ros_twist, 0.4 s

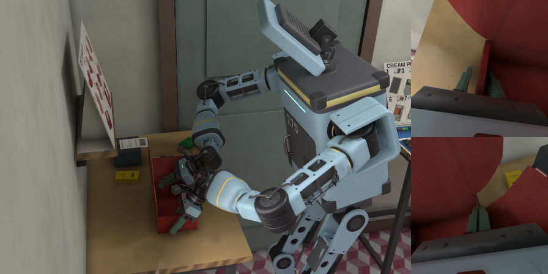R 559 -131 52, 88 -9 -47, -10 -100 1, 2. L 555 80 25, 60 1 -80, -8 -99 -7, 36. Base. Camera 753 1320 1089, -21 -84 -50, -97 24 0

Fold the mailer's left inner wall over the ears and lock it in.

right_twist: {linear: {x: -0.053, y: 0.005, z: 0.026}, angular: {x: 0.00, y: 0.01, z: 0.00}}
right_gripper: {position: 0.027}
left_twist: {linear: {x: 0.001, y: 0.009, z: -0.006}, angular: {x: 0.16, y: -0.01, z: 0.00}}
left_gripper: {position: 0.036}
cmd_vel: {linear: {x: 0.000, y: 0.000}, angular: {z: 0.000}}
